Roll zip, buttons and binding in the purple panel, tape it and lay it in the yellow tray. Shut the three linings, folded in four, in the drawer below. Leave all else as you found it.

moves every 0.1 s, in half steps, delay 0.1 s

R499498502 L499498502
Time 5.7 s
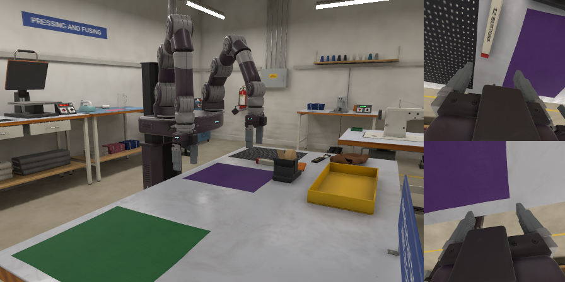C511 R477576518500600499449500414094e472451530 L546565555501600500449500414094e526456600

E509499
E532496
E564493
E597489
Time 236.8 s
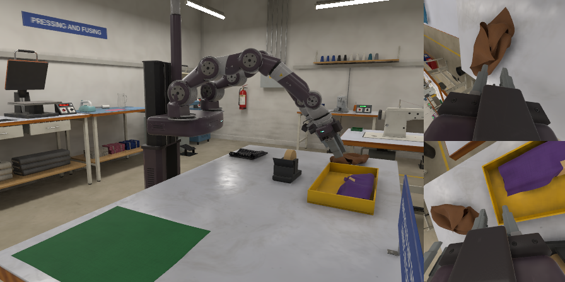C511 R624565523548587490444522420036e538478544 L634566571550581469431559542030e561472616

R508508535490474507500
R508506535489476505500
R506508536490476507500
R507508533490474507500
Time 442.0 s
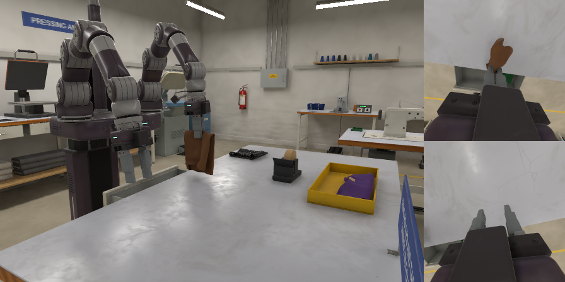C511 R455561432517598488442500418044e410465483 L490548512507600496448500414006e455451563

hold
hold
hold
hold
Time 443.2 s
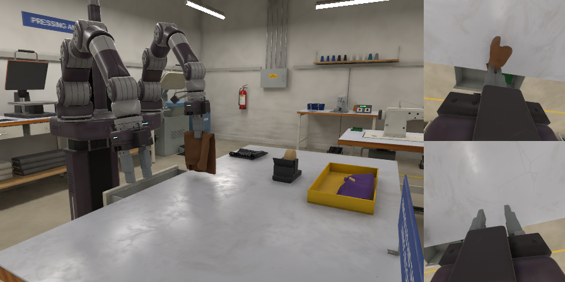C511 R455561432517598488442500418044e410465483 L490548512508600496448501414004e455451564

hold
hold
hold
hold
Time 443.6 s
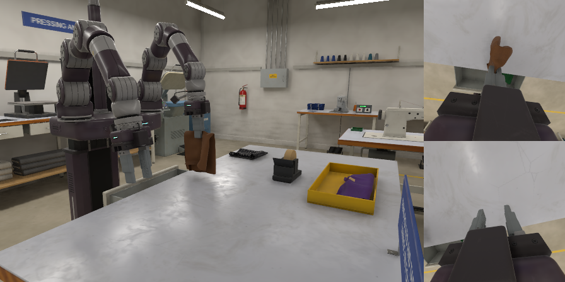C511 R455561432517598488442500418044e410465483 L490548512508600496448500414004e455451564

hold
L482500515498500501500
L462500529498500504500
L452498536496500505500
L451498537493500507500
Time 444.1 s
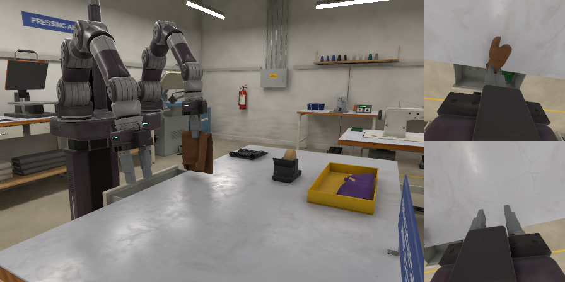C511 R456561432517598488442500418044e410465483 L486548515507600495448499414004e453448566

L447498540493500510500
L445500539493500510500
L443504540491500511500
L443508540491502511500
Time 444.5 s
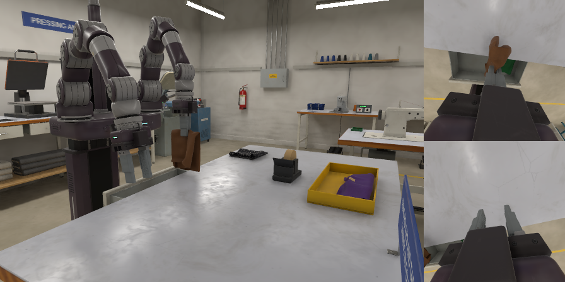C511 R455561432517598488442500418044e410465483 L475549523501599489449491415004e448443573

L449518539491502511500
L452530536491500511500
L460538531491500511500
L467540523493500510500
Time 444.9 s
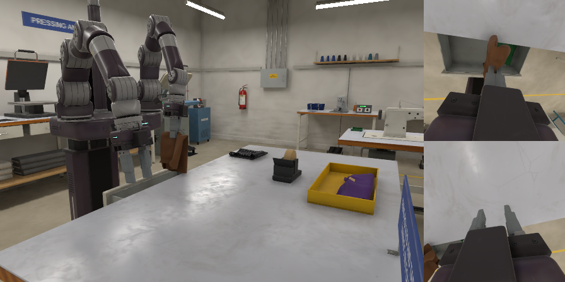C511 R455561432517598488442500418044e410465483 L464553531493598482449481416004e445441578

L471540521491500509500
L475542520491500509500
L484552512489500508500
L493564500486500508500
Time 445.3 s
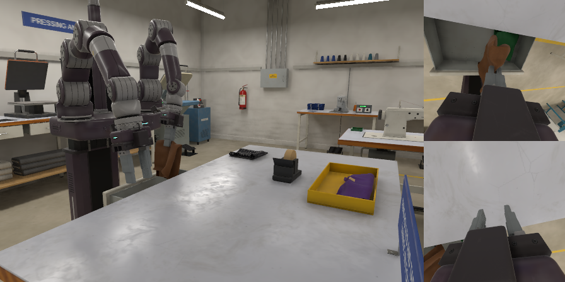C511 R456561432517598488442500418044e410465483 L457563536486596477451473417004e446446578

L495564493486500508500
L496558491486500508500
L495550493489500505500
L498542497494500502500
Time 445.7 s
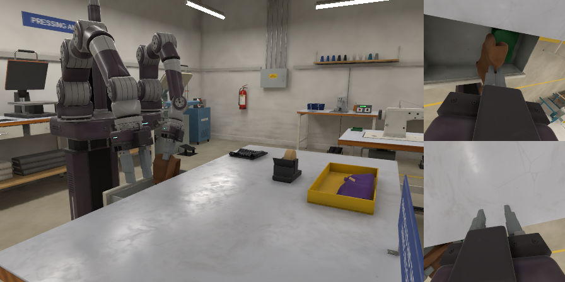C511 R456561432517598488442500418044e410465483 L456577535480593468453462420004e450460577

L497524500496500501500
hold
hold
hold
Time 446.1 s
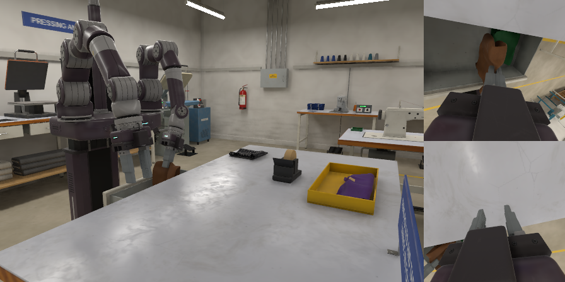C511 R456561432517598488442500418044e410465483 L455583534479591465453459422004e451466577

hold
hold
hold
hold
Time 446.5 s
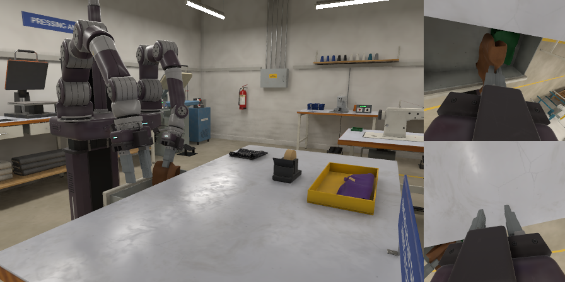C511 R456561432517598488442500418044e410465483 L455583534479591465453459422004e451466576

hold
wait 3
L503516508
L509534516
L513538522
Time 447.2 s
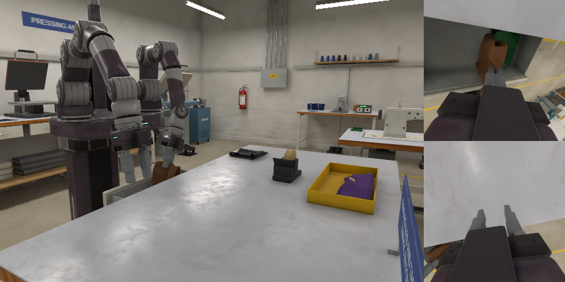C511 R455561432517598488442500418044e410465483 L455584535479591465453459422004e451467576

L516534526
L516534530500500497500
L518536536504500495500
L521538539508500494500
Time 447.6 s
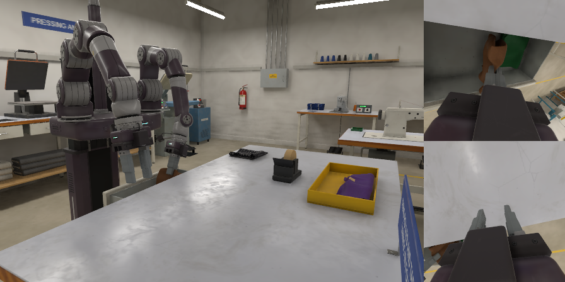C511 R456561432517598488442500418044e410465483 L459593540479591465453459422004e455474578

L522540538513500494500
L524544541516500491500
L523540540516500488500
L514522527
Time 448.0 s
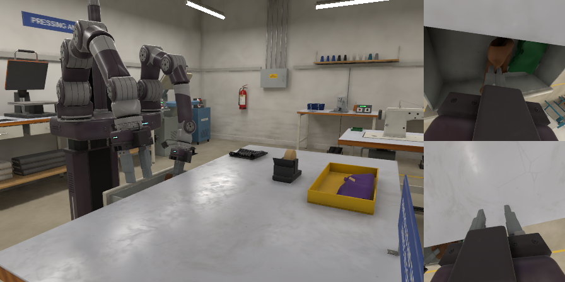C511 R456561432517598488442500418044e410465483 L464602548483595473451468419004e459480578

L503506510505500497500
hold
hold
hold
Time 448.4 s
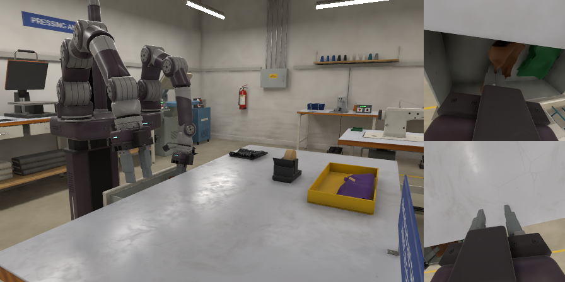C511 R455561432517598488442500418044e410465483 L466605552487597478450474417004e460482577

hold
L501500504
L511514519507500495500
L523530535515500490500
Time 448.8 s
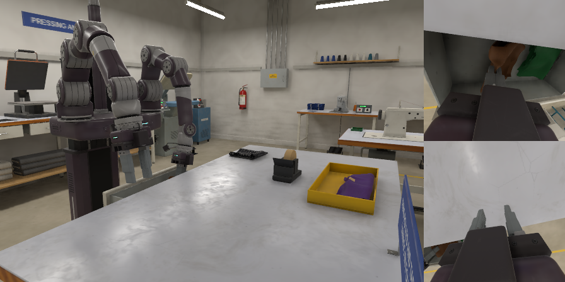C511 R455561432517598488442500418044e410465483 L466606552487597479450475417004e461482577

L526534540519500489500
L524528537517500490500
L520522535513500491500
L515516531510500493500
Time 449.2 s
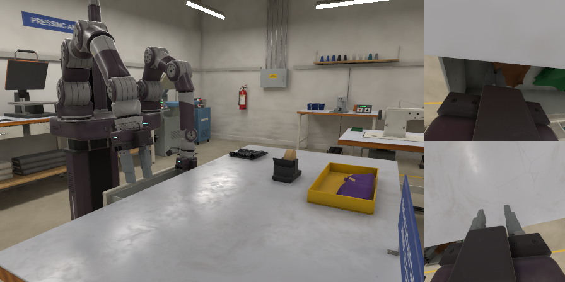C511 R456561432517598488442500418044e410465483 L472613560494599491448489415004e465486574

L508508519
hold
L498498501
hold
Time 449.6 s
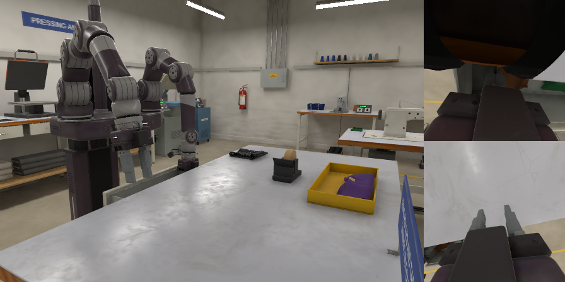C511 R456561432517598488442500418044e410465483 L473615563496600494448493415004e467488574

hold
L498500501500500500510
L497502500500500500517
L499500498
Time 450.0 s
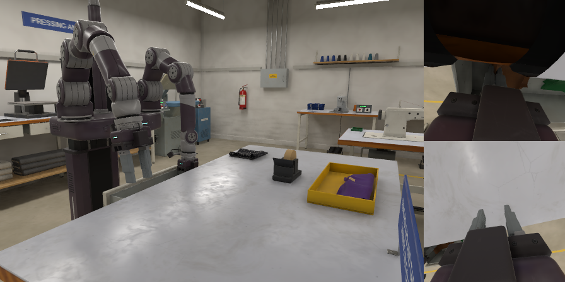C511 R456561432517598488442500418044e410465483 L473615563496600494448493415019e467488574

L497492500
L497470500502500499500
L497450500503500498500
L496436498503500498500
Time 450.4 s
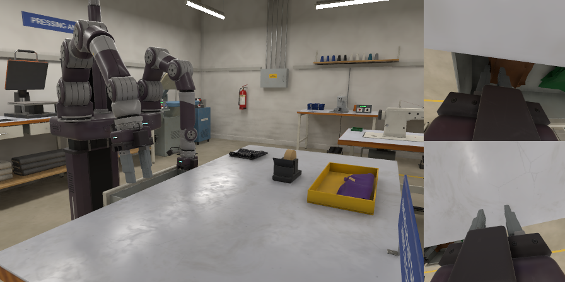C511 R456561432517598488442500418044e410465483 L473610562497600495448494415021e466485574

L495430496503500498500
L494428495505500497500
L495430493505500497500
L495434493504500499500
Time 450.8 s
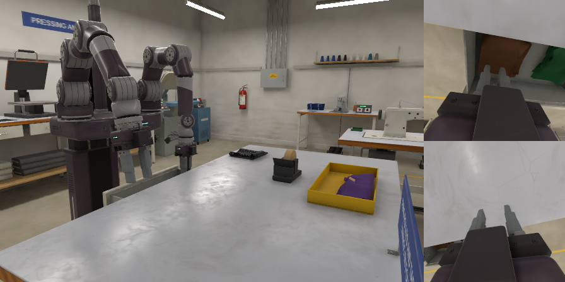C511 R456561432517598488442500418044e410465483 L472595561499600498448498415021e465470571

L495444496504500499500
L496468498
hold
L498498504
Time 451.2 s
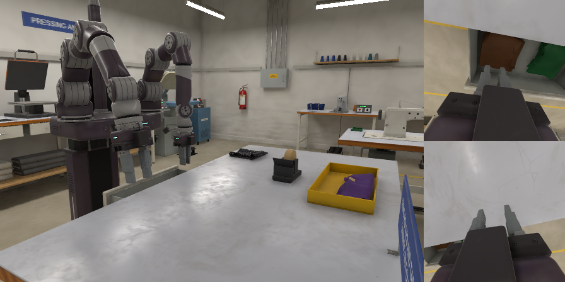C511 R456561432517598488442500418044e410465483 L472586559500600500448500415021e465459567

hold
hold
hold
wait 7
L505474511500500500525
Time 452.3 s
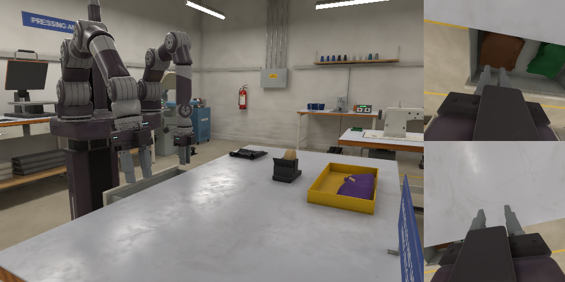C511 R456561432517598488442500418044e410465483 L472586560500600500448500415021e465459567

Re502504499 L513448518e498452528
L519442523e491448543
L527442528
L542446542
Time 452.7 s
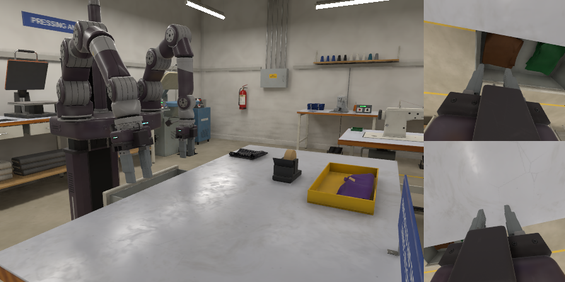C511 R456561432517598488442500418044e410465484 L475577562499600499448498415046e465451571

L552460542
L558476540
L566482541
L570486544500500497500
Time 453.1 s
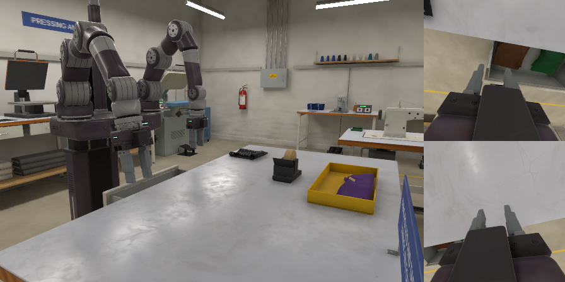C511 R456561432517598488442500418044e410465484 L487568571500600500448500415046e466445583

L571490545
L572490547502500496500
L575490547501500494500
L575490547501500494500
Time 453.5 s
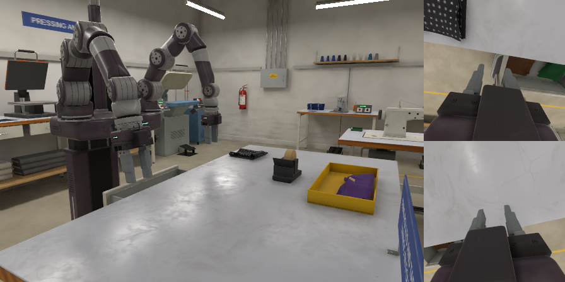C511 R456561432517598488442500418044e409465484 L503566581502600500448501414046e472445591

L577490546501500494500
L576492544
L574496543501500494500
L573500541
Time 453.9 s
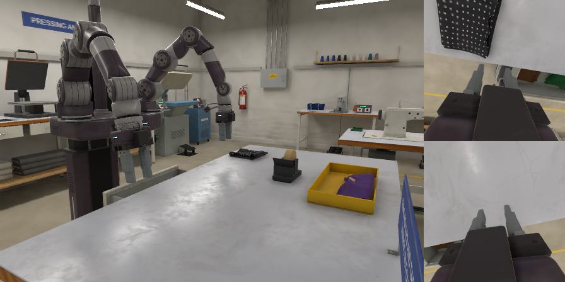C511 R456561432517598488442500418044e410465484 L520564591504600500449502414046e477448598

L571502538499500496500
L569504535501500494500
L568508533
L564510531499500496500
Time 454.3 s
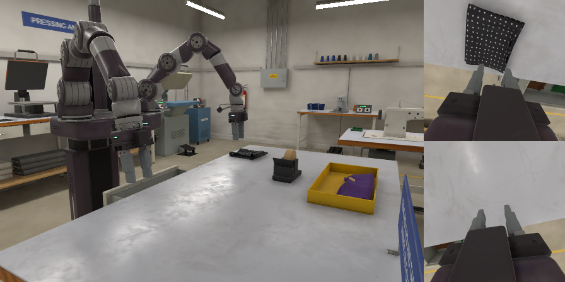C511 R456561432517598488442500418044e409465484 L535565599507600501449504414046e484454603

L562510529499500496500
L561510528501502494500
L556510527
L533506516
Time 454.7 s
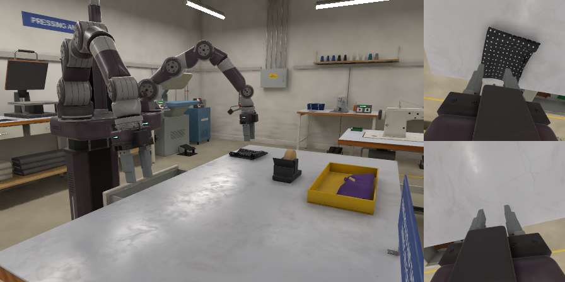C511 R456561433517598488442500418044e409465484 L549568605509600501449506414046e491462607

hold
L499498498
hold
L499498498499500498500
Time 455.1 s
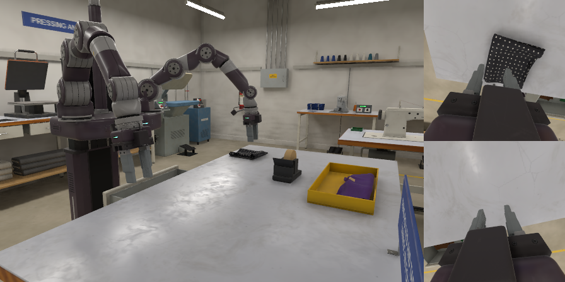C511 R456561433517598488442500418044e409465484 L552568607510600501448506414046e493465608

hold
L498506501500502503508
L500520500499506508500
L504530499498508514500
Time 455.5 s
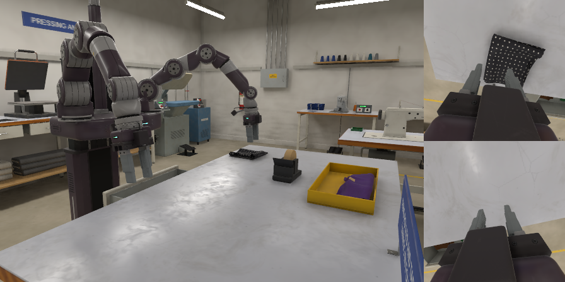C511 R456561433517598488442500418044e409465484 L552570606508600500447505415053e493465608

L504532499496508515500
L503538500498508511500
L500550500
L500550500
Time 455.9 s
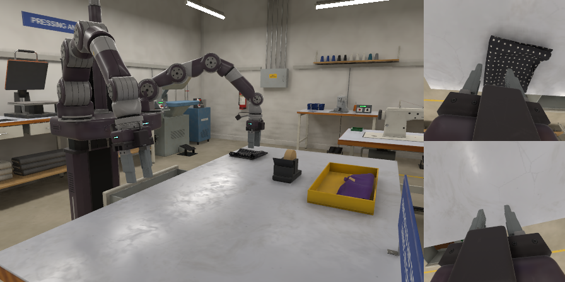C511 R456561433517598488442500418044e409465484 L553578606498600499442498418054e499475608

L500538500
L497522500
hold
hold
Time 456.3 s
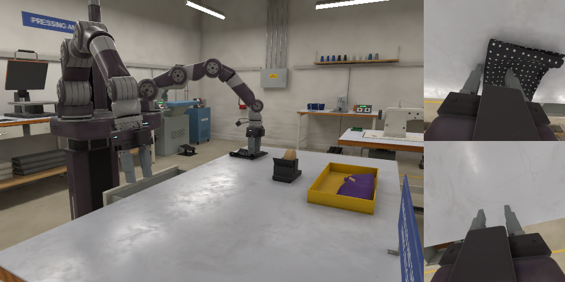C511 R455561433517598488442500418044e409465484 L553585606499600498442498418053e501481608

hold
L493508493
L488508486500500500483
L483508483
L483506483500498500465
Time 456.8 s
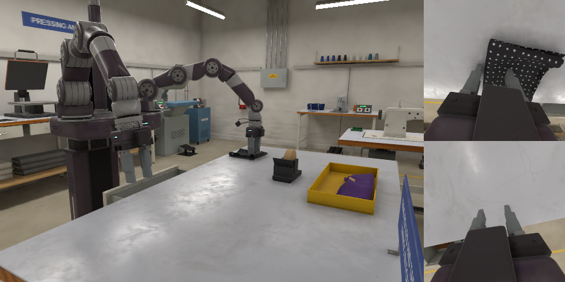C511 R456561433517598488442500418044e410465484 L553585605499600498442498418053e501481608

L484508484
L485508486503500500490
L489508491501500502490
L492508496500500500493
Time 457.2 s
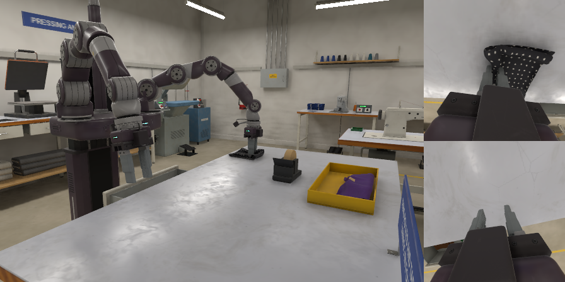C511 R456561432517598488442500418044e410465484 L550585601499600498443498418013e500479605

L493508500500500500493
L493508500501500502495
hold
hold
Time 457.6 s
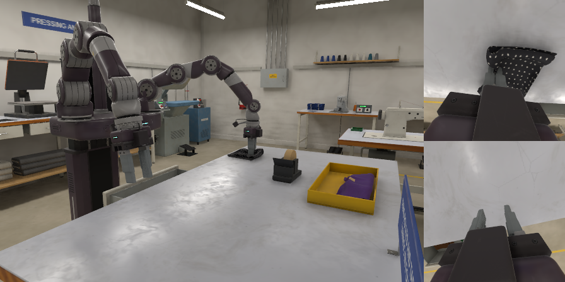C511 R456561432517598488442500418044e410465484 L550584601499600499443498418006e500478605

L496488501500500500500
L494468499499500498490
L497450500498498497500
L497444500499496496500
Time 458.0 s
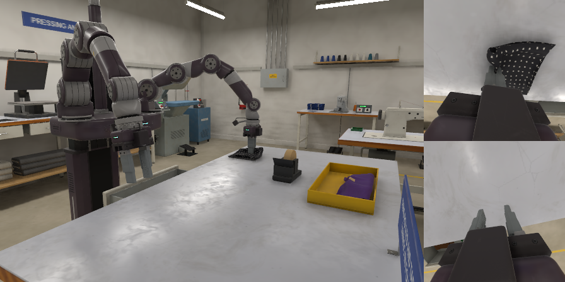C511 R456561432517598488442500418044e410465484 L549582601500600498443499418003e498476605

L497442500499496496500
L496440498498496494500
L494438495498496494500
L490438493499498496500
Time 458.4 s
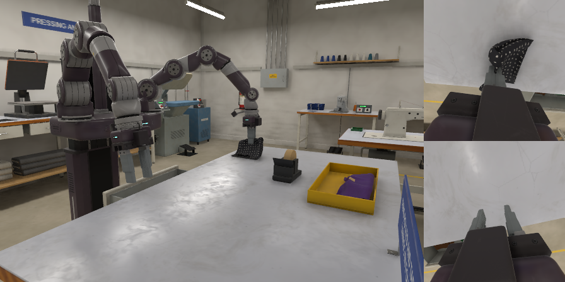C511 R456561433517598488442500418044e409465484 L549569600504600497445500416003e494466605

L486438490499498496500
L480440485500496493500
L471450476500496493500
L464460469499498496500
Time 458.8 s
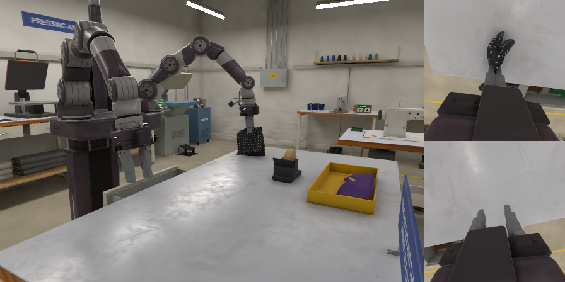C511 R456561433517598488442500418044e409465484 L547556598509600497447502415003e486455604

L461472466499498498500
L459482463
L459490463
L460492464
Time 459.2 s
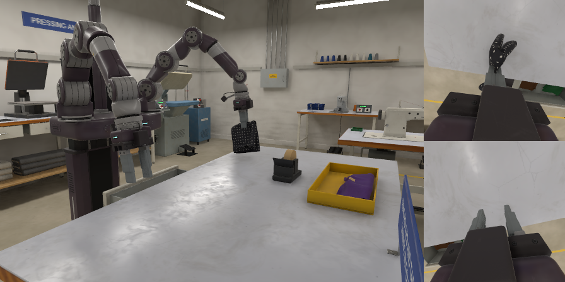C511 R456561432517598488442500418044e410465484 L539550590512599497448504414003e478448601

L461492466
L465492471
L478496483
L493498493
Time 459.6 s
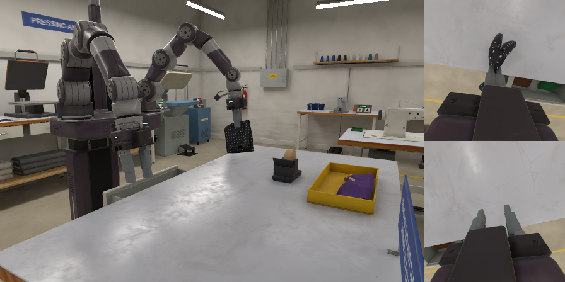C511 R456561432517598488442500418044e410465484 L531548583512599497448503414003e473444597

hold
hold
hold
hold
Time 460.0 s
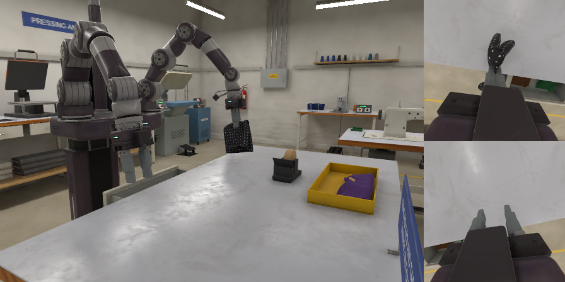C511 R456561432517598488442500418044e410465484 L530548582511599497448503414003e473444597

hold
hold
hold
hold
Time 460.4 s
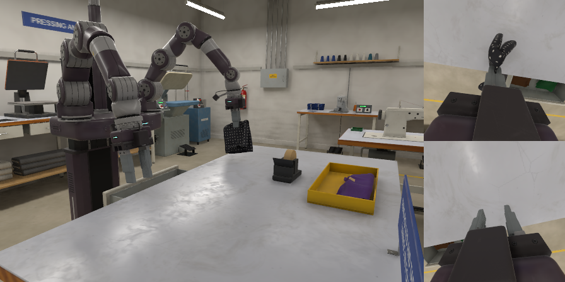C511 R456561432517598488442500418044e409465484 L530548582511599497448503414003e473444597

hold
hold
hold
hold
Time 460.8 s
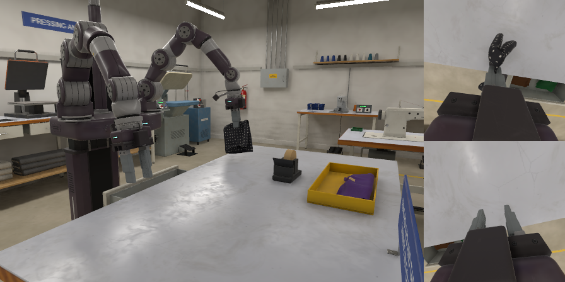C511 R456561432517598488442500418044e409465484 L530548582511599497448503414003e473444597

hold
hold
L481498479
L463498458
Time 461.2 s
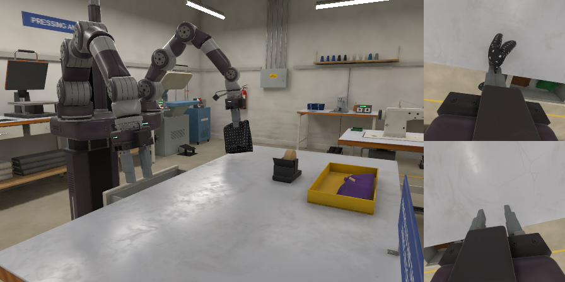C511 R456561432517598488442500418044e410465484 L530548582511599497448503414003e473444597

L455498446
L453498445497500502500
L454498445496500505500
L454500445495500506500
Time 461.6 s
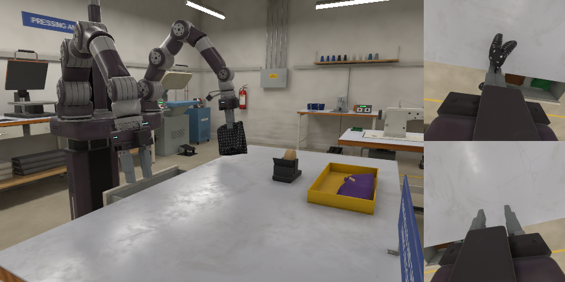C511 R456561432517598488442500418044e410465484 L521548571511599496448503414003e468442592

L451500441493500507500
L447498439493500507500
L443496437493500507500
L441498437493500507500
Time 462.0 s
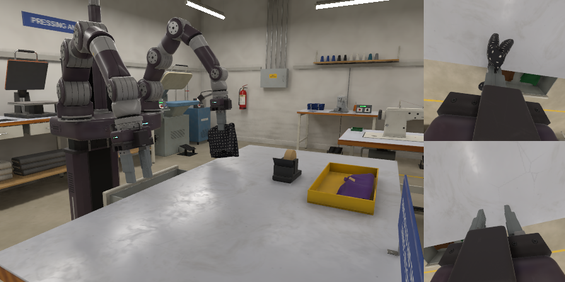C511 R456561432517598488442500418044e410465484 L511548558507600493448498414003e464441587

L437500439493502507500
L434500441493502507500
L427500446493500507500
L423500449493500510500
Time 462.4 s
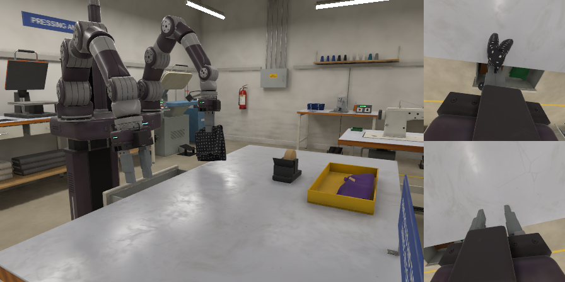C511 R456561432517598488442500418044e410465484 L498549544502599489448492415003e459440582

L419502455493500510500
L418502460493500507500
L420502463493500507500
L421502468494500509500
